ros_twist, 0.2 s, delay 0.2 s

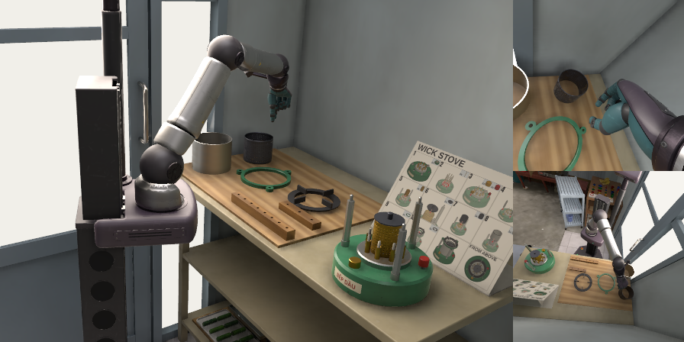R 493 489 223, -1 0 -100, 41 91 -1, 13, tips 15 27 124, 15 66 125, 6 44 74, -10 40 66, -21 39 59. Base. Camera -28 -1377 776, 23 90 -37, 97 -22 6

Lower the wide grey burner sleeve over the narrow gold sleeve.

twist: {linear: {x: -0.030, y: 0.192, z: -0.050}, angular: {x: 0.01, y: 0.01, z: 0.26}}
gripper: {position: 0.013}
thumb: {thumb_x: 0.000, thumb_y: 0.000, thumb_z: 0.000}
index: {index_x: 0.000, index_y: 0.000, index_z: 0.000}
middle: {middle_x: 0.000, middle_y: 0.000, middle_z: 0.000}
ring: {ring_x: 0.000, ring_y: 0.000, ring_z: 0.000}
little: {little_x: 0.000, little_y: 0.000, little_z: 0.000}
cmd_vel: {linear: {x: 0.000, y: 0.000}, angular: {z: 0.00}}
